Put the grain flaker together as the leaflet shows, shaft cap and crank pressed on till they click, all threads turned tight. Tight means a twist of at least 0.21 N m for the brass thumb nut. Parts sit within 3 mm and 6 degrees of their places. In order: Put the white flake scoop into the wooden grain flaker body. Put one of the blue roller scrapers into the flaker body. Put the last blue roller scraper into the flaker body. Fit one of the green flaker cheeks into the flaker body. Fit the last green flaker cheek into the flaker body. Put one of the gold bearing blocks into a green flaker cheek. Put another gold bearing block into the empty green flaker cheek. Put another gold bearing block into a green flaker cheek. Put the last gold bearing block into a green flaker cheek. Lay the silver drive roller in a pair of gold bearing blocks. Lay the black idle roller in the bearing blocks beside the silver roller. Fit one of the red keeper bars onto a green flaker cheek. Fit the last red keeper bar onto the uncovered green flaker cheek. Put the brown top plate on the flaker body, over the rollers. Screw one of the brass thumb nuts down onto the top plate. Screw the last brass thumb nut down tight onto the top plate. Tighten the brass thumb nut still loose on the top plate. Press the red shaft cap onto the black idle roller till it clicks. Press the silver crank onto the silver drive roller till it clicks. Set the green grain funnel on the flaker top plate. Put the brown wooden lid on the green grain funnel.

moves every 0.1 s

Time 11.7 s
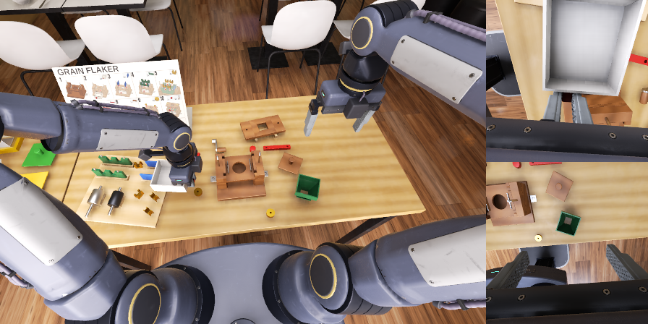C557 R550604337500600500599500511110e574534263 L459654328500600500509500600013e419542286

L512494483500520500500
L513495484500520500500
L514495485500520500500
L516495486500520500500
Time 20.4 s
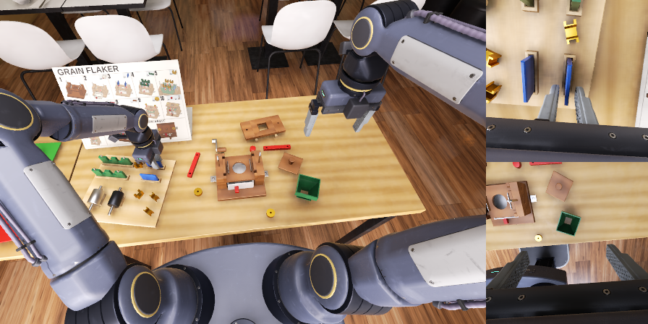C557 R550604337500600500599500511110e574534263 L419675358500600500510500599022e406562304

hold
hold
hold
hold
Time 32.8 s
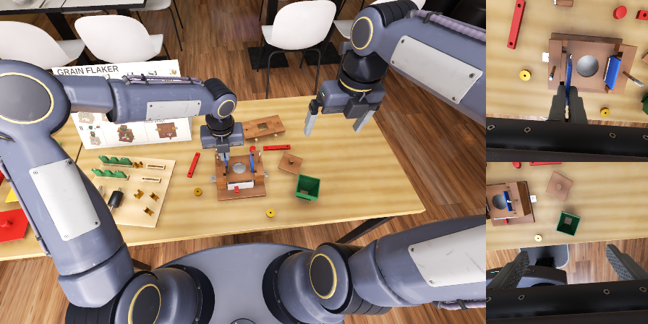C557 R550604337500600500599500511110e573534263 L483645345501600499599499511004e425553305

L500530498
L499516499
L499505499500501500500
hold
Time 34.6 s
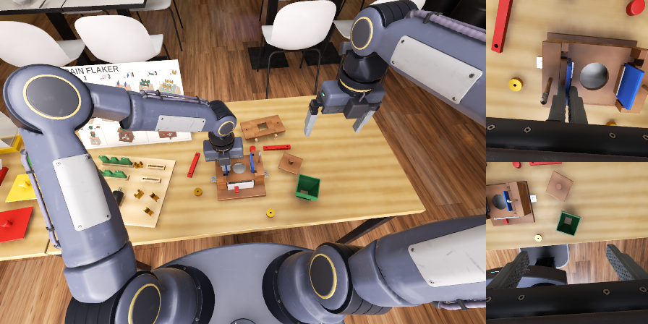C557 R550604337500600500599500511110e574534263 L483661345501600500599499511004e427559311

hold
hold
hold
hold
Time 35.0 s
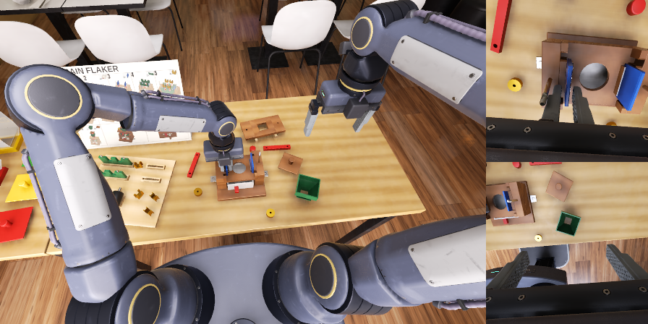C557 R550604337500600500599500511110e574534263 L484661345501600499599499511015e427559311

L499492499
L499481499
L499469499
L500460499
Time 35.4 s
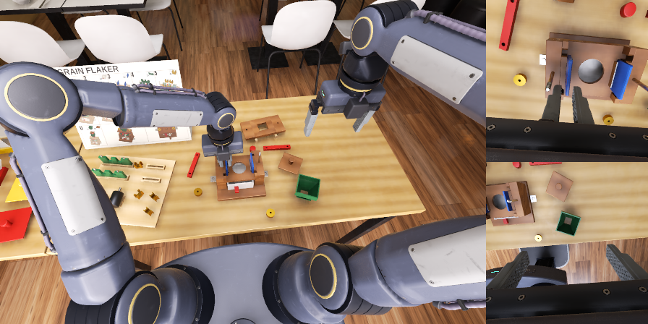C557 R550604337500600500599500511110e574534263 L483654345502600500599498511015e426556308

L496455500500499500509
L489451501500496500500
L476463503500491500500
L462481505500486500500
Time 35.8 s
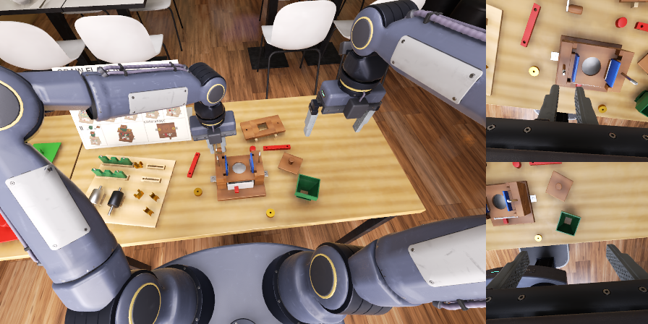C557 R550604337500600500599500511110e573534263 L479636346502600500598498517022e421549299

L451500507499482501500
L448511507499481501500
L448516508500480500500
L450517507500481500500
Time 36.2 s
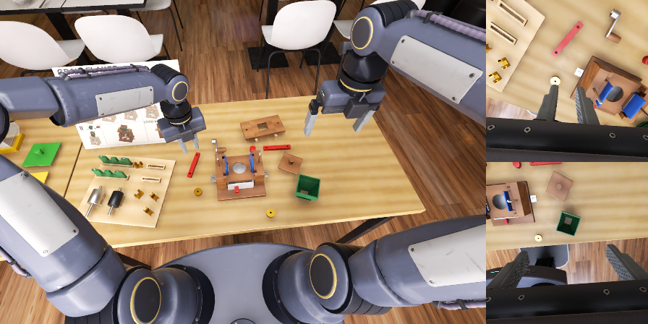C557 R550604337500600500599500511110e574534263 L455640350501600500588499547024e413548293

L451516507500482500500
L451516507500482501500
L450516508500481501500
L450516508500481500500
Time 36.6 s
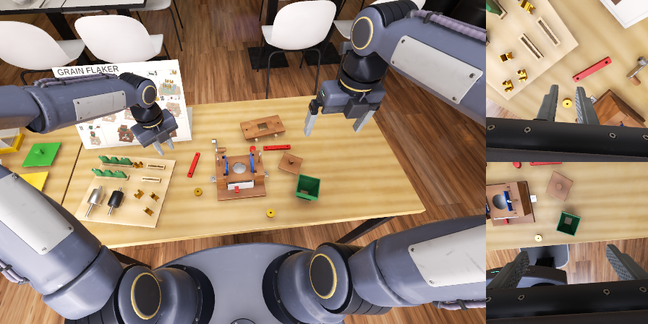C557 R550604337500600500599500511110e574534263 L434647353501600499572500569024e407550291

L451516507500481500500
L451516507500482501500
L449516507501481501500
L449517507501481501500
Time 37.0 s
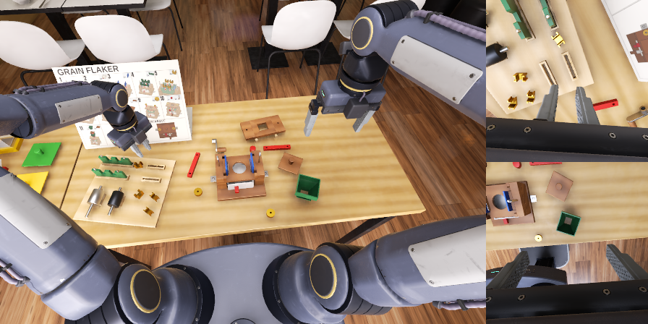C557 R550604337500600500599500511110e574534263 L416653356501600500554500584024e402554291

L449517507500481500500
L451516508500482500500
L451516508500482501500
L451515507500481501500
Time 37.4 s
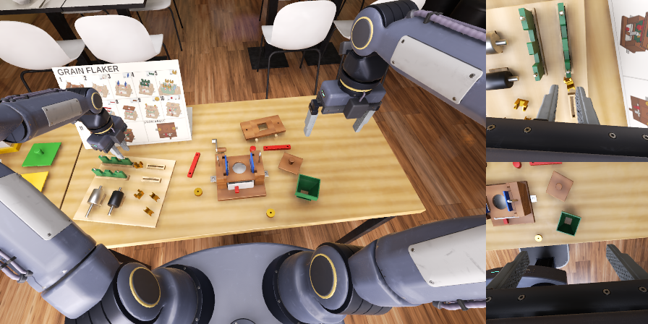C557 R550604337500600500599500511110e574534263 L392661360501600500526500596024e396560293

L457514506500483500500
L465511505501487500500
L479507503501492501500
L491502501
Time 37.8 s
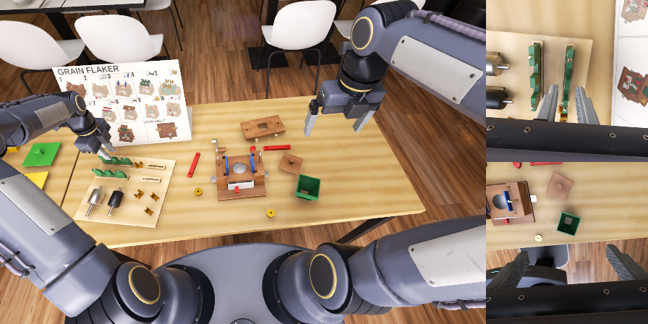C557 R550604337500600500599500511110e574534263 L380666362501600500510500599024e392567296

hold
L501499499500500500500
L501499499
hold
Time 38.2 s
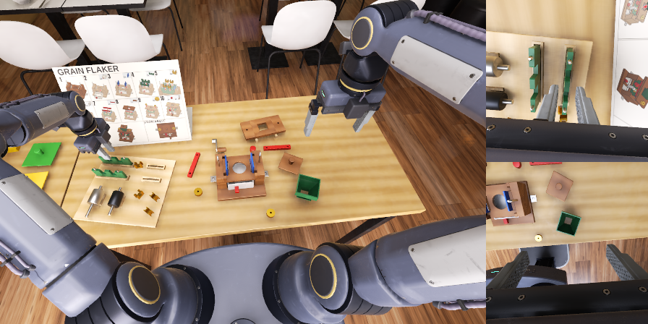C557 R550604337500600500599500511110e574534263 L379666362501600500509500600024e392567296

hold
hold
L502507499
L503515499
L502520499
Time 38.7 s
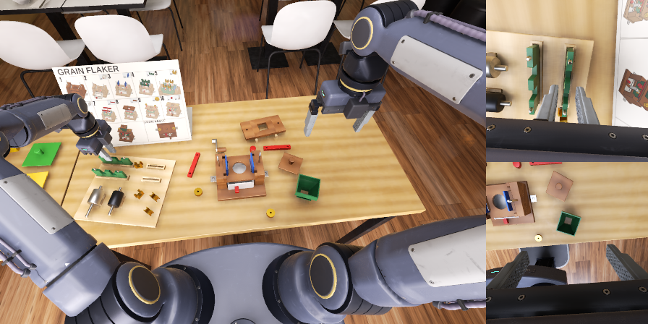C557 R550604337500600500599500511110e574534263 L380669362500600500509500600024e392568297

L501518499500501501500e495512505
L501514499e496510504
L501510499500500500500
L500504499
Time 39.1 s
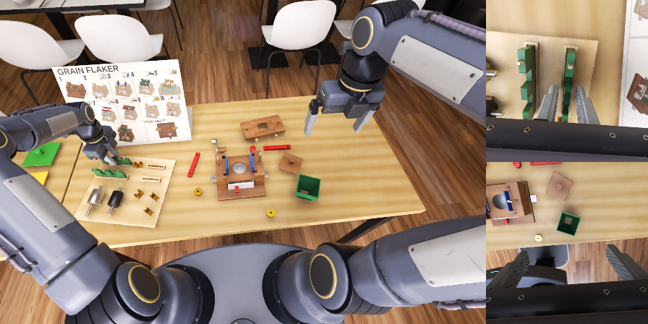C557 R550604337500600500599500511110e574534263 L380675362500600500510500599024e391572298

hold
hold
L500499499500500500476
hold
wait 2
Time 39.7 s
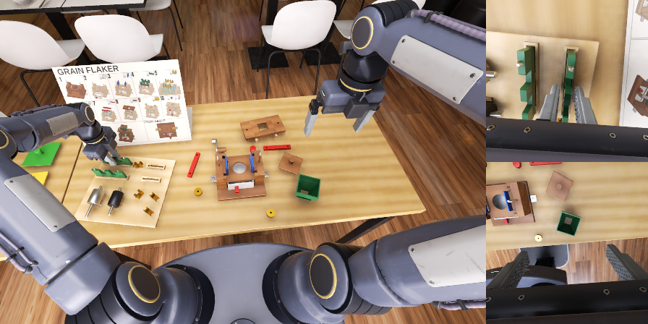C557 R550604337500600500599500511110e574534263 L380676362500600500510500600013e390572299

L501499500
hold
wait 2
L501492499
L502483499
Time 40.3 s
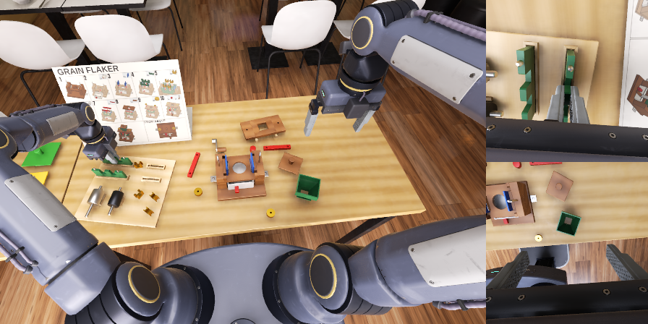C557 R550604337500600500599500511110e574534263 L380675362500600500510500600007e391572298

L509475499
L519473499500499500500
L534478498500498500500
L547485497500498500500
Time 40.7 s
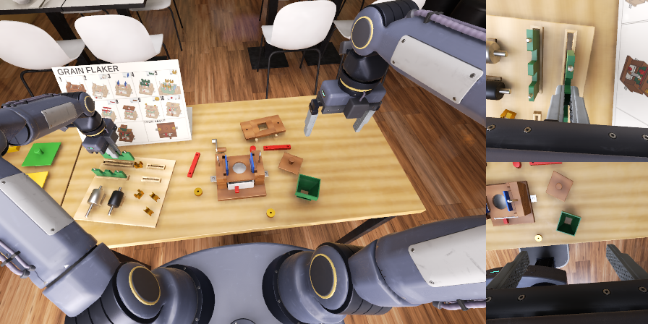C557 R550604337500600500599500511110e574534263 L385666362500600500509500600007e394565296

L556488497500497500500
L556488497500497500500
L556488497500497500500
L557488497500497499500
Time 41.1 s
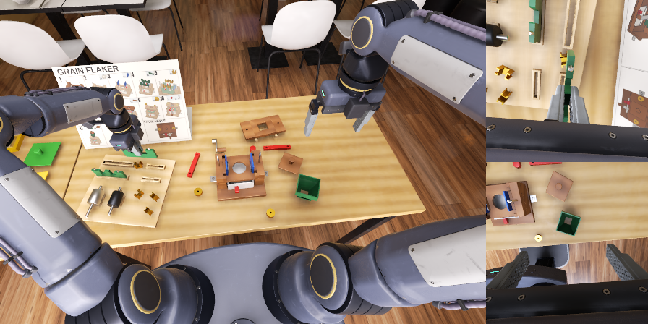C557 R550604337500600500599500511110e574534263 L408661361500600500505500600007e403557297

L557488497500497499500
L555488497500497500500
L556488497500497500500
L556488498500497500500
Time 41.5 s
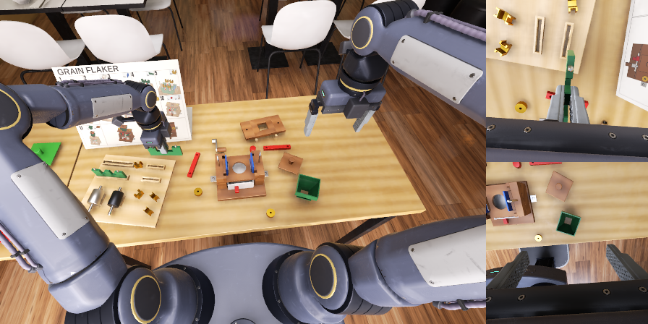C557 R550604337500600500599500511110e574534263 L434656360500600500500500600007e413553299

L556488497500497499500
L556488497500497499500
L555489497500497500500
L556489497500498500500
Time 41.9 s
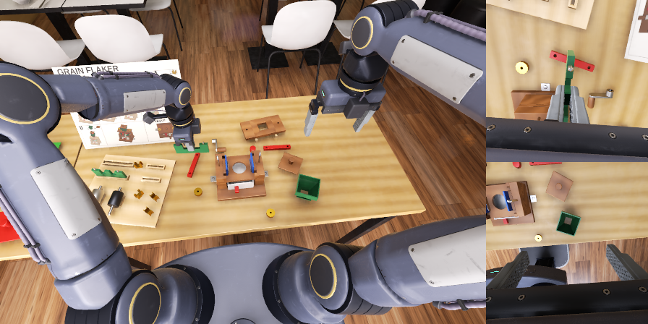C557 R550604337500600500599500511110e574534263 L458651359500600500495500600007e424551302

L554489497500498500500
L555488498500497499500
L556488497500497499500
L553490497500497499500
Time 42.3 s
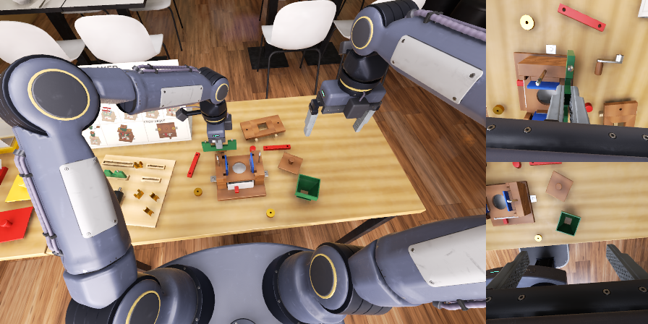C557 R550604337500600500599500511110e574534263 L481647359501600500491500600007e436552306

L539499498
L524507498500499500500
L511508499
hold
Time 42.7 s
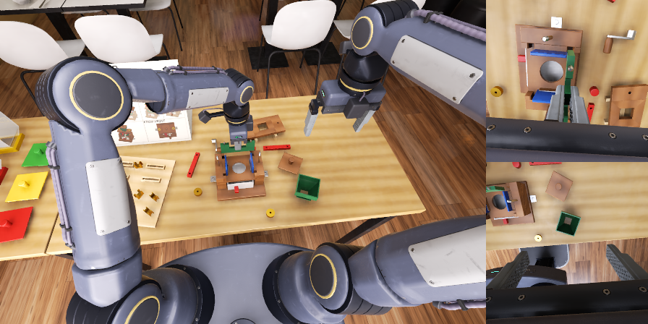C557 R550604337500600500599500511110e573534263 L493648358500600499489501599007e444554309

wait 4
L499499499
hold
hold
L498503499501499500500
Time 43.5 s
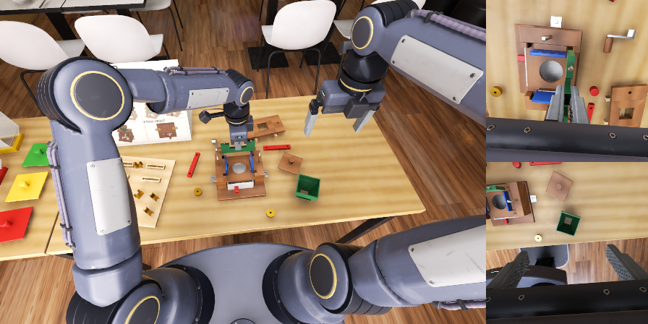C557 R550604337500600500599500511110e573534263 L493649358501600500489500599007e444554309

L498506500
L498509500
L499511499
L499514499
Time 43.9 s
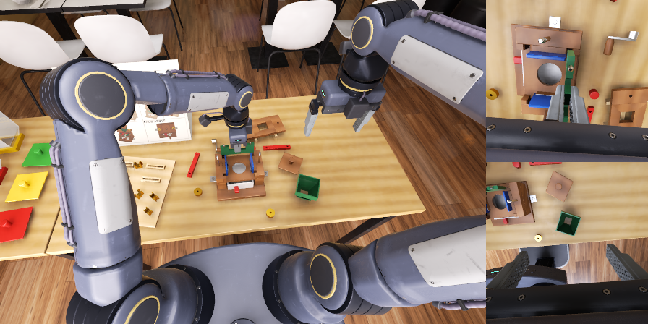C557 R550604337500600500599500511110e573534263 L493652358500600500488500599007e444555310

L500515499
L499515499
L499514499
L499512499
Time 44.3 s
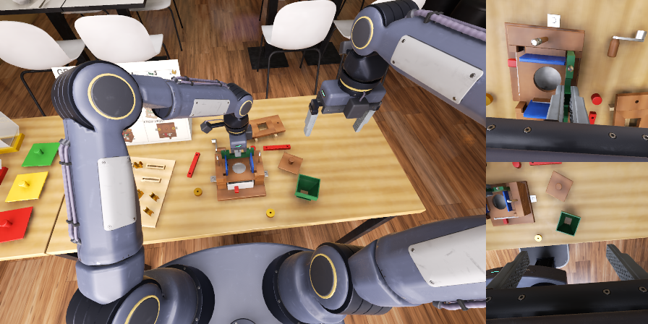C557 R550604337500600500599500511110e573534263 L493659358501600500488500599007e445557312

L499509499
hold
hold
L499501499500499500511
hold
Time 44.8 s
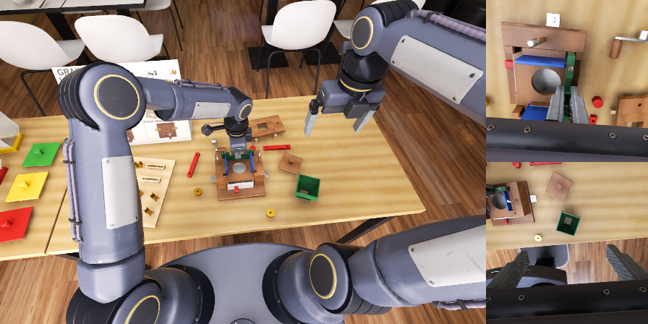C557 R550604337500600500599500511110e573534263 L493661359501600500488500599007e446558313

hold
L499501499500500500500
hold
hold
L500496499
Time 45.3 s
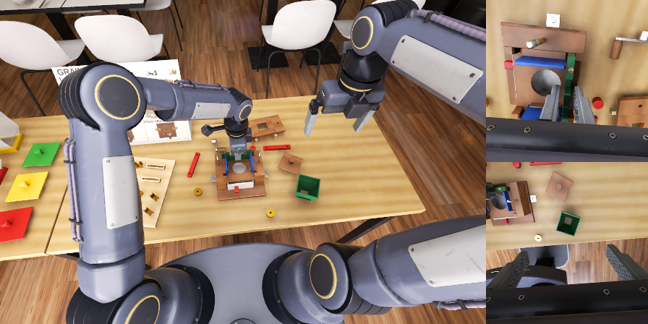C557 R550604337500600500599500511110e573534263 L493662358500600500488500599018e446559313

L500483499
L497470499500500500506
L483470497500501500500
L467479496500502500500
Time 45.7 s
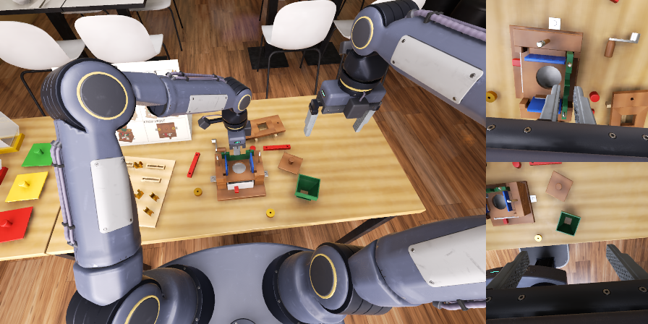C557 R550604337500600500599500511110e573534263 L492654358500600500488500599018e442554309

L453492495500502500500
L449502495500503500500
L446507495500503500500
L445507494500503500500
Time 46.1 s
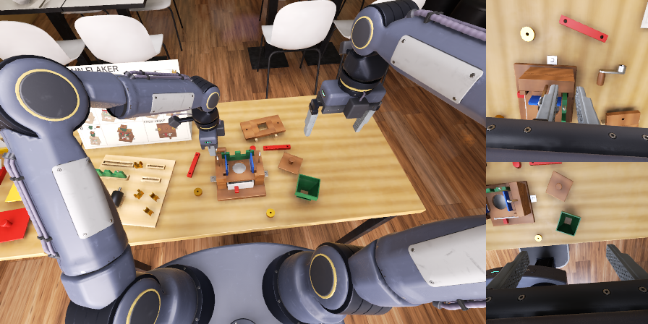C557 R550604337500600500599500511110e573534263 L470652357501600500492500600024e429551304

L447507494500503500500
L446507494500503500500
L446508495500503500500
L445507495
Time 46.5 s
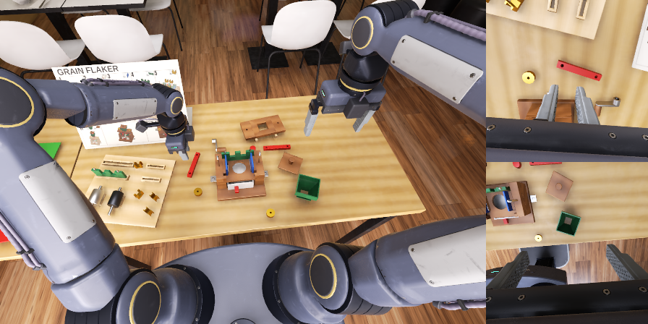C557 R550604337500600500599500511110e574534263 L447655355501600500497500600024e418550298

L446507494500503501500
L447507494500503501500
L448508495500503500500
L446507495500502500500
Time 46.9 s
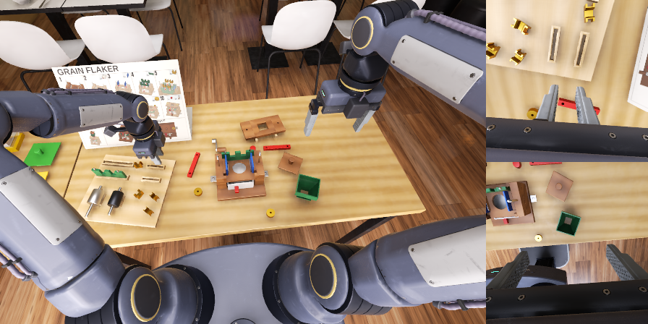C557 R550604337500600500599500511110e574534263 L425659353501600500501500600024e408551293

L447507495500503500500
L447507494500503501500
L446507495500503501500
L448507495500503500500
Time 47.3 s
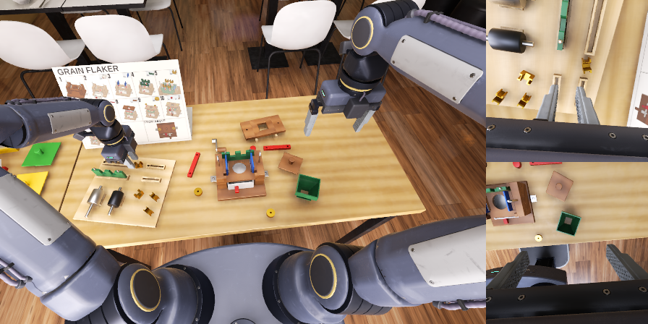C557 R550604337500600500599500511110e574534263 L405661351500600500504500600024e400554289

L447508495500503500500
L451507494
L460505495500502501500
L469503496
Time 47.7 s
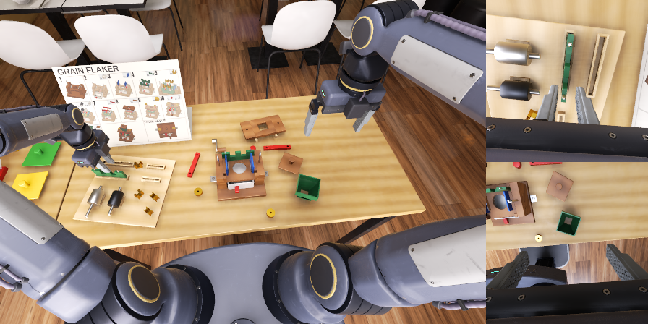C557 R550604337500600500599500511110e574534263 L382665349501600500508500600024e393559287

L484502498
hold
hold
hold
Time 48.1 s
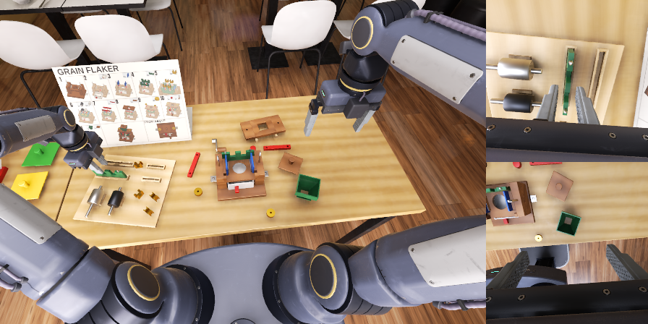C557 R550604337500600500599500511110e574534263 L378666348500600500509500600024e391560287

hold
hold
L502498500
hold
hold
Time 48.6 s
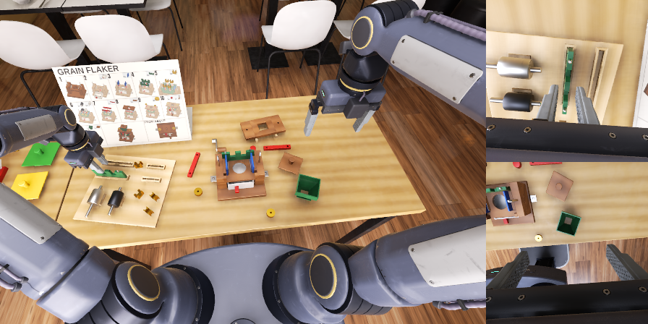C557 R550604337500600500599500511110e574534263 L378665349500600500509500600024e392560287

hold
L501508499
L502517499501501500500
L501520499
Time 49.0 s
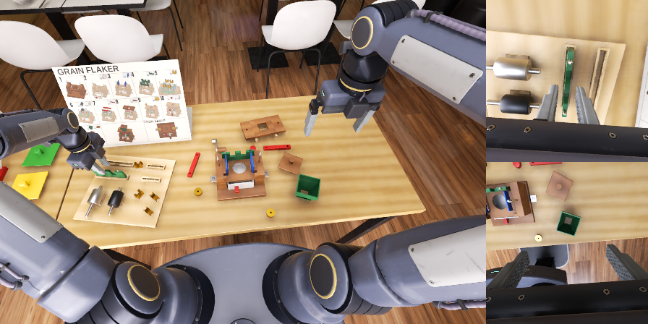C557 R550604337500600500599500511110e574534263 L378668349500600500509500600024e391561288

L501518499
L500514499500500500500
L501510499
L500504500
